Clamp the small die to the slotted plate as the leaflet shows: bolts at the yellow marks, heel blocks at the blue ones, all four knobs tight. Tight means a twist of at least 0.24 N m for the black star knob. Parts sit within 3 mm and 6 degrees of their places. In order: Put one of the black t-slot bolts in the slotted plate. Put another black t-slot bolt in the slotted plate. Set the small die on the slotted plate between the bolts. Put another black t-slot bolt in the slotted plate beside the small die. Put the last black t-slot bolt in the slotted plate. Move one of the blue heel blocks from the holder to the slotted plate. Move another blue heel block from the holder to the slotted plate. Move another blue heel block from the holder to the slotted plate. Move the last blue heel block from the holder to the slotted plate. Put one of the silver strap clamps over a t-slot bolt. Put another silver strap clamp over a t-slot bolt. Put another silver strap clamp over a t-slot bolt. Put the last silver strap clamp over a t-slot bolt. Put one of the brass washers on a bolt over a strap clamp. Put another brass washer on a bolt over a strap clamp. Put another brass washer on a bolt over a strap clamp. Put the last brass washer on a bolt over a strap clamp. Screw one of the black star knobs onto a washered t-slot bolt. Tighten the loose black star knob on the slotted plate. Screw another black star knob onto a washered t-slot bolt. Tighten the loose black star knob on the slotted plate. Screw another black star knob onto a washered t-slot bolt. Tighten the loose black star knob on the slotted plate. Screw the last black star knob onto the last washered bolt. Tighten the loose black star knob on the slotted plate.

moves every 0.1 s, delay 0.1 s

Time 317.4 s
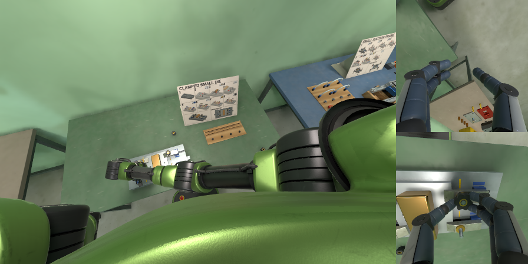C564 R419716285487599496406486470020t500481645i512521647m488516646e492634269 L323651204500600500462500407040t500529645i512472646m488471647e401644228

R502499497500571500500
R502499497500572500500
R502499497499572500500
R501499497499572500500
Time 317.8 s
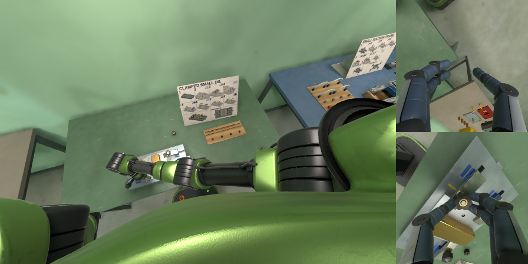C564 R419716284488599508416486553020t500481645i512521647m488516646e493634272 L323651204500600500462500407040t500529645i512472646m488471647e401644228

R501499497499571500500
R500499497499571500500
R500499498500571500500
R499499498500572500500
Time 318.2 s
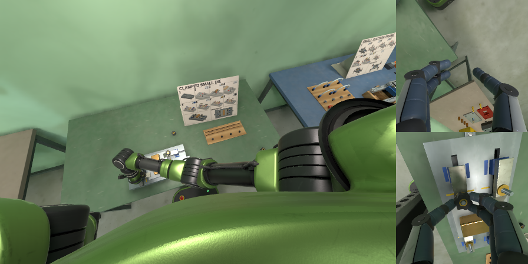C564 R419716284499599514487486598020t500481645i512521647m488516646e500639273 L323651204500600500462500407040t500529645i512472646m488471647e401644228

R499499499500572501500
R499499499500571501500
R499499500501571501500
R498499501501569501500
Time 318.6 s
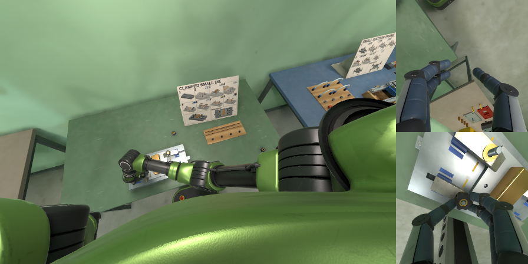C564 R418716283511599509567486573020t500481645i512521647m488516647e508644271 L323651204500600500462500407040t500529645i512472646m488471647e400644228

R499499501501560501500
R499499501501548502500
R500499500502529501500
R500499500502514501500
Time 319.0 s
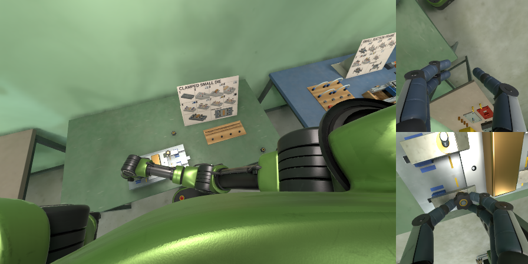C564 R418716284514599499599486507020t500481645i512521647m488516647e512646268 L323651204500600500462500407040t500529645i512472646m488471647e400644228

hold
hold
hold
R501499499500499500500t500506498i500493498m500496499
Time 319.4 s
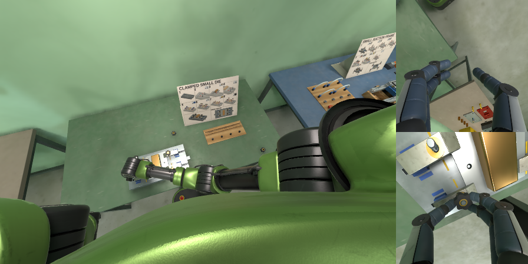C564 R417716284513599499599487495020t500481645i512521647m488516646e512646268 L323651204500600500462500407040t500529645i512472646m488471647e400644228

R501499499500498500500t500502499i500498499m500499499
R501499499500497500500t500499500i500501500m500501500
R502499499500495500500t500498500i500502500m500502500
R502499499500484500500t500497500i500503500m500504500
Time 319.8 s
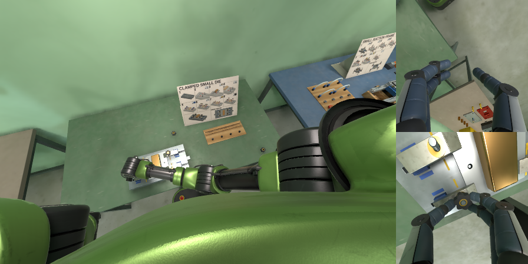C564 R417716283514599500599486497022t500480645i512522647m488517646e512646268 L323651204500600500462500407040t500529645i512472646m488471647e400644228

R503499499500471500500t500496500i500504500m500505500
R503500498500454500500t500493500i500506500m500509500
R503500498500440500500t500495500i500503500
R503499498499432500500i500502500
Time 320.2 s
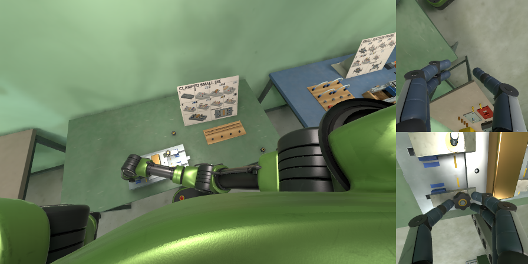C564 R418716283513599505592486536033t500474645i512526647m488523647e511646269 L323651204500600500462500407040t500529645i512472646m488471647e400644228

R503499499499429500500
R503499499499429501500t500499500
R503499500499429500500
R503499501499429500500
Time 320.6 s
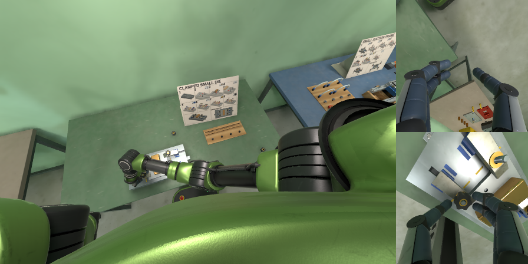C564 R419716283504599513533486593038t500472645i512527647m488527647e506643272 L323652204500600500462500407040t500529645i512472646m488471647e400644228

R503498501499429500500
R503499501499429500500
R503499501500429499500
R502499502500429499500
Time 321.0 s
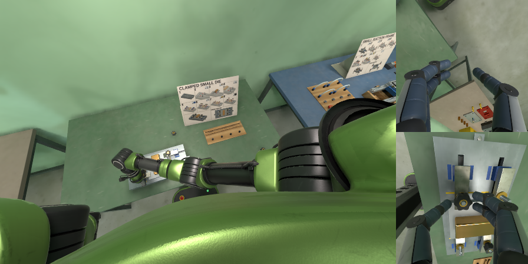C564 R419716284492599511450486586038t500472645i512527647m488527647e498637273 L323651204500600500462500407040t500529645i512472646m488471647e400644228

R502499502500429499500
R501498502500429500500
R500499501501429500500
R500499501501429500500
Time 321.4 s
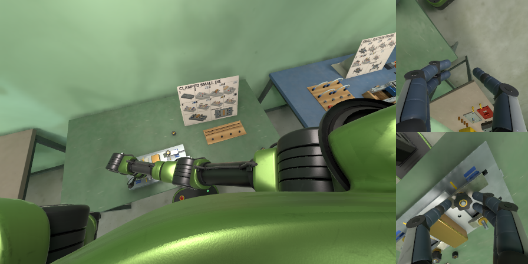C564 R419716285486599501402486517038t500472645i512527647m488527647e492633272 L323652204500600500462500407040t500529645i512472646m488471647e401644228

R500499500501429500500
R500499500501429500500
R499499500501428500500
R499499500501428500500
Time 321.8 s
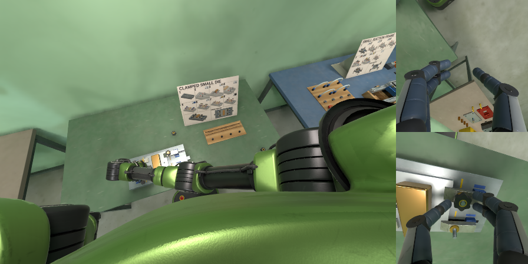C564 R418716285489599490424486436038t500472645i512527647m488527647e493635269 L323651204500600500462500407040t500529645i512472646m488471647e401644228

R498499499501429500500
R499499498501429501500
R499500498500431501500
R500500498500440501500
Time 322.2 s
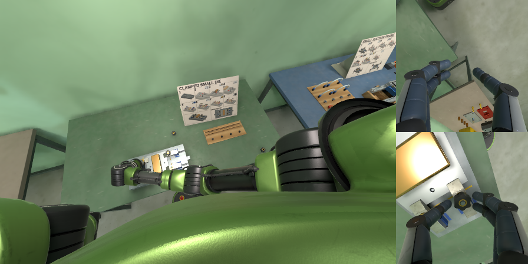C564 R418716285501599486500486401038t500472645i512527647m488527647e501640266 L323652204500600500462500407040t500529645i512472646m488471647e400644228

R500499499500453501500t500504500i500495500m500496500
R501499499500472501500t500505500m500495500
Ri500494500m500495500
Rt500505500i500494500m500495500
